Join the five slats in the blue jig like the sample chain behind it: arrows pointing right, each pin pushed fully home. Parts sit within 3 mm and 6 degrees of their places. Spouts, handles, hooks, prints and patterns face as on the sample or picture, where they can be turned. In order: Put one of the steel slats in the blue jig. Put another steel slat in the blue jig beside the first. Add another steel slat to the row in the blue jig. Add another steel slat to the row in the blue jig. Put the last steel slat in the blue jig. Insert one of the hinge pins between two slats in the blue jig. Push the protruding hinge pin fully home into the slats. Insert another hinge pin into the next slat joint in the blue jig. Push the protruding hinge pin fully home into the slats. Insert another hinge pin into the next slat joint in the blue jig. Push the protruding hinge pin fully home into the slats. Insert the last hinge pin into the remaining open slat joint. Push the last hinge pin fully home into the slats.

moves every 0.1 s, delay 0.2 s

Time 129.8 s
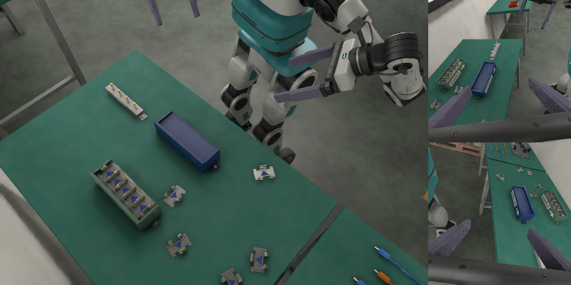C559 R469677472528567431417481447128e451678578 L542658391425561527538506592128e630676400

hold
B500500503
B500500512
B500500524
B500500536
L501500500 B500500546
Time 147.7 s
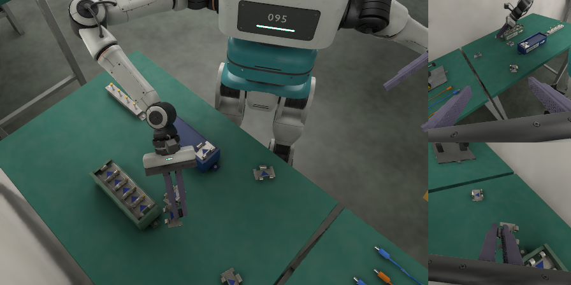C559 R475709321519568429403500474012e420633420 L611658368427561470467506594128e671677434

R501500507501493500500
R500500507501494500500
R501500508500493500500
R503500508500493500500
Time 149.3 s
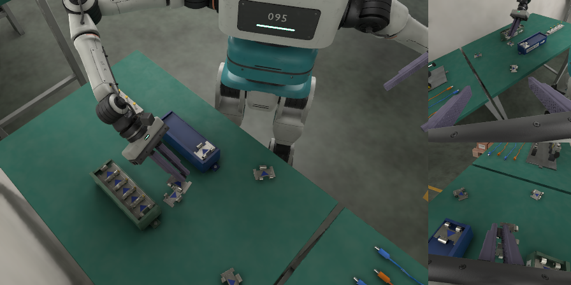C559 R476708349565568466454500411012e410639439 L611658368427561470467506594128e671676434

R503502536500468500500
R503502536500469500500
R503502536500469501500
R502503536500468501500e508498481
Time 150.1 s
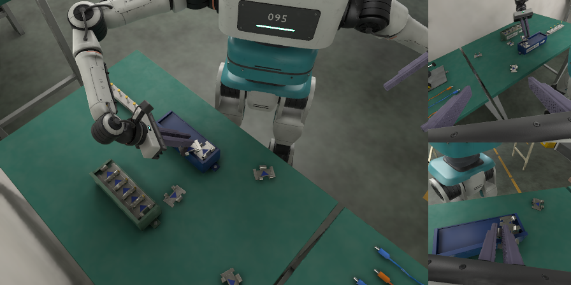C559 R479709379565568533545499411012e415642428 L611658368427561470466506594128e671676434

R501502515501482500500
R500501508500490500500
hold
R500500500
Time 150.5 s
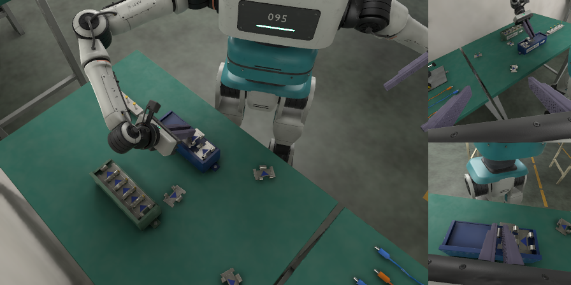C559 R479710387551568553572500430012e419642420 L611658368427561470466506594128e671676434

hold
hold
hold
R500505499501500500500
R499509499
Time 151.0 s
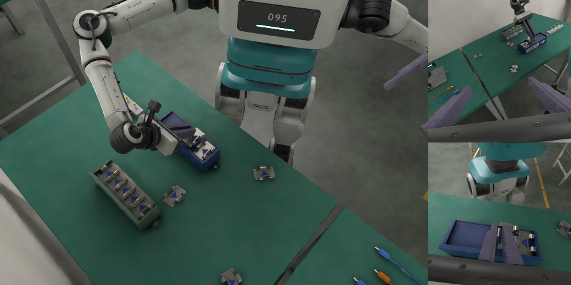C559 R479710388551568553572499431012e419642419 L611658368427561470466506594128e671676434

R499509498
R499507497
R501506497
R503506496
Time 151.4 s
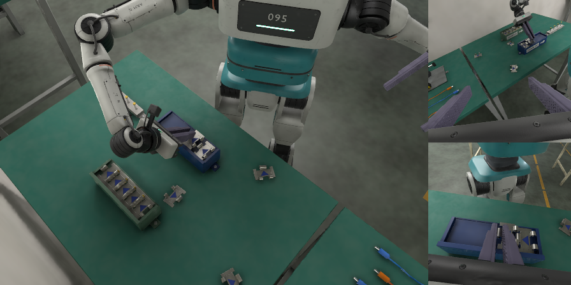C559 R479713387551567553572500431012e420644418 L611658368427561470466506594128e671676434

R503505496
R502504496
R501503498
hold
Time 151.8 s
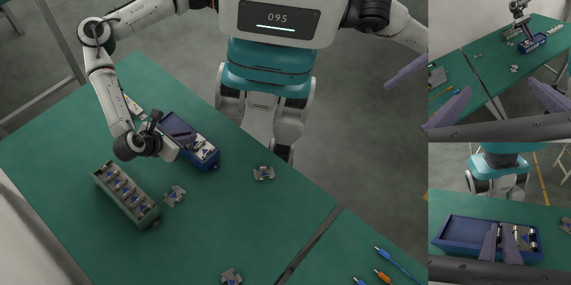C559 R480716386551567554572500431012e422645417 L611658368427561470466506594128e671676434

R500501499
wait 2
R500501499500500500510
R500501500500500500508
hold
R500500500
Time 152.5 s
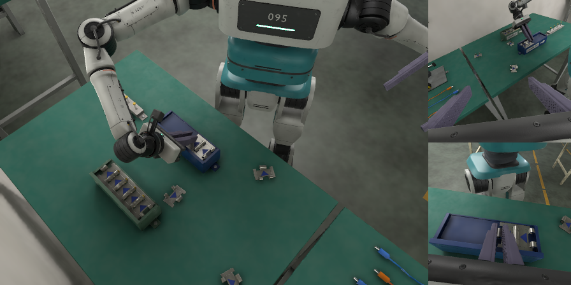C559 R480716385551567553572500431012e422646416 L611658369427561470467506594128e671676434

hold
hold
hold
hold
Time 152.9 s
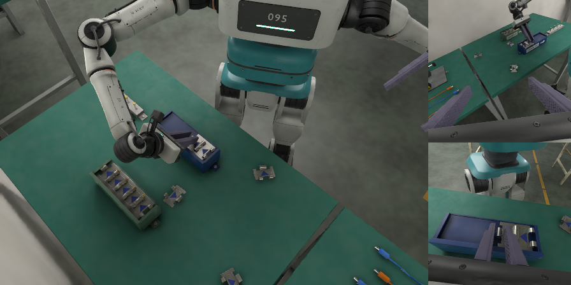C559 R480716385551568553572500431019e422646416 L611658368427561470466506594128e671676434

R500490500
R501482498500501500500
R504483486500507500500e500491499
R509489472500514500536e503495496
R514494459500521500500e505500493
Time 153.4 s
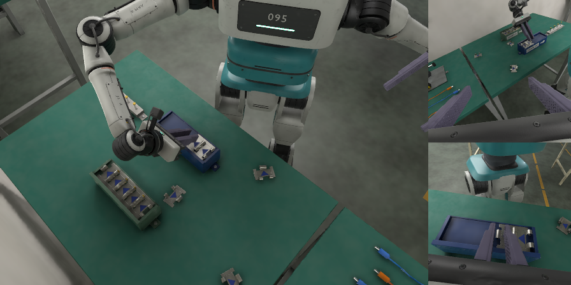C559 R480713385551567553572500431020e421644417 L611658368427561470466506594128e671676434

R517497450500525499500e506502493
R518499446500527499500e507502491
R518500444500528500500
R518501444500528500500
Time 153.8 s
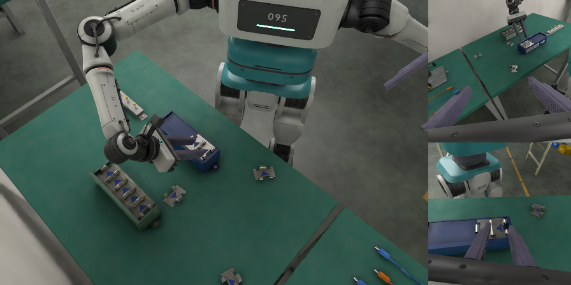C559 R486709369564567537549500413049e424643414 L611658369427561470466506594128e671676434

R518503445499528500500
R518504445499528500500
R518504445499528500500
R518505445499528500500
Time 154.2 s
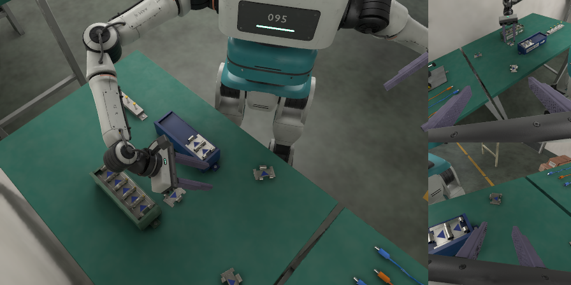C559 R493709347573567512515501401056e427645410 L611658368427561470467506594128e671676433

R517506445499528500500e514496486
R517508445499528500500
R517508444499528500500
R517510445500528500500
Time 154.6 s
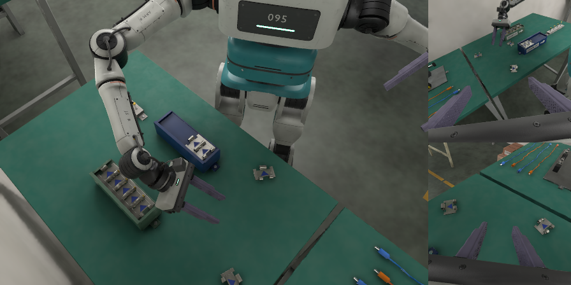C559 R501712321571567478470501405056e432645405 L611658368427561470466506594128e671676434

R516511446500528501500
R516512451499528501500
R514511457499527501500
R510510467499523500500
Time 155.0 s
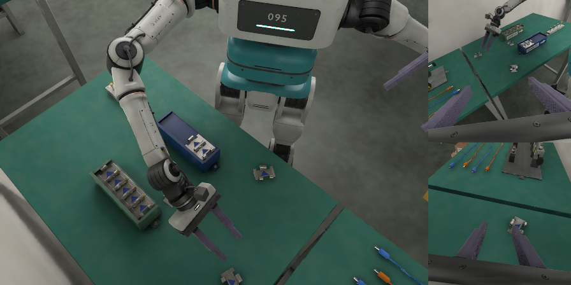C559 R507715300559567455438501422056e445644395 L611658368427561470466506594128e671676434

R506508476499517500500
R502505487499510501500
hold
hold
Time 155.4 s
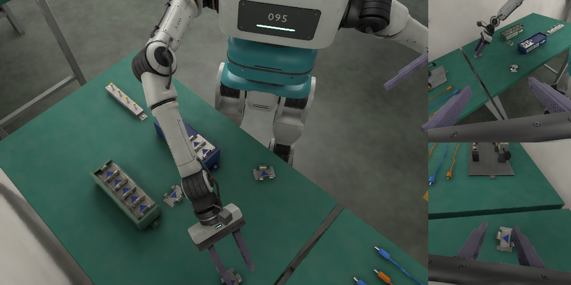C559 R513720282537567436413501451056e464639387 L611658368427561470466506594128e671676434

hold
R501507501500499500466
R502514502
R500517502
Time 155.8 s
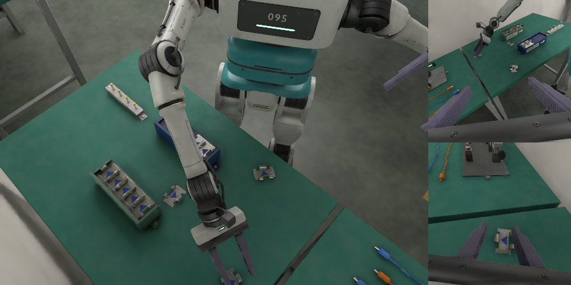C559 R513721281534567434411500454056e467638386 L611658368427561470467506594128e671676434

R500514501
R500510500
R501507500
R500504500
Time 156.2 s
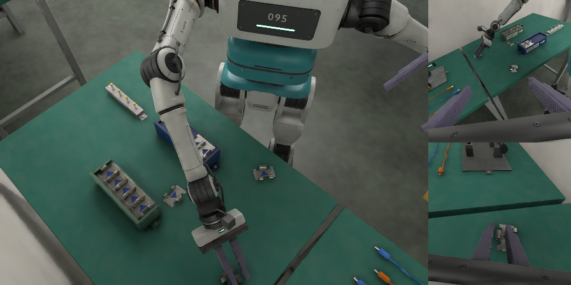C559 R513727282535567435412500453022e467643386 L611658368427561470466506594128e671676434

hold
hold
R500500500500500500478
hold
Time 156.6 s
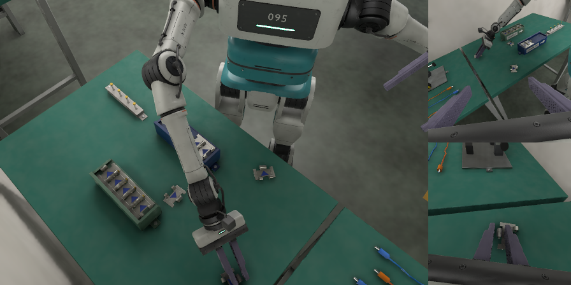C559 R514729282535567435412500453022e467645386 L611658368427561470466506594128e671676434

hold
hold
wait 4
R500492500
R499485502500499500500
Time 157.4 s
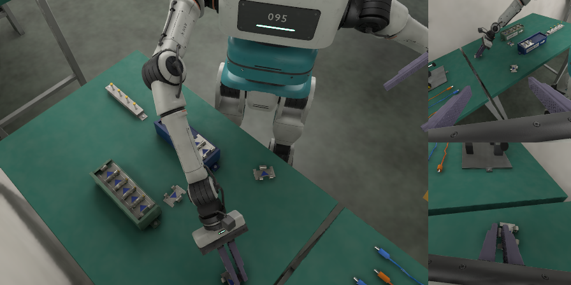C559 R514729282535567435412500453011e467645386 L611658368427561470466506594128e671676434

R494482512500493500500
R491483525500487500500
R486482538500481500500
R484482547500477500500
